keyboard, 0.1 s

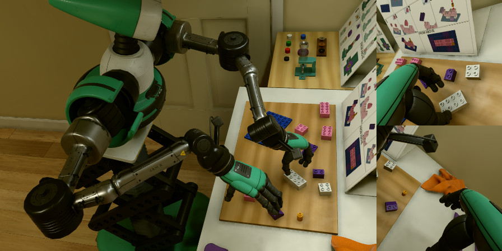R 45 802 653, 1 100 0, 97 -1 -24, 96, tips 15 -12 123, 21 106 124, 4 106 125, -13 107 122, -28 104 102. L 189 906 845, -1 100 0, -84 -1 -54, 44, tips 15 -17 124, 23 -76 125, 6 -76 125, -10 -40 66, -21 -39 60. Base. Camera 1743, -9 64 76, 99 14 0

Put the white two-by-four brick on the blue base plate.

L> f3 x1
